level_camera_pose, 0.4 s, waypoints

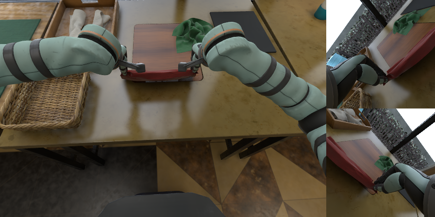R 104 382 360, 0 100 7, -5 -7 100, 0, tips 12 32 105, 18 42 105, 3 40 105. L -115 383 349, 0 100 7, 5 7 -100, 0, tips 12 -30 105, 14 -42 105, 3 -40 106. Base. Head -3 46. Camera 483, 1 88 48, 100 -1 0
R526596340500600507495493600000t500500500i500500500m500500500 L471596337500600507505507400000t500500500i500500500m500500500 B500500500 E500500

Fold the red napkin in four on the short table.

R525585343499599513495487599000t502518493i498490496m501495497 L470584341500599513505513401000t503482494i502512495m500505498
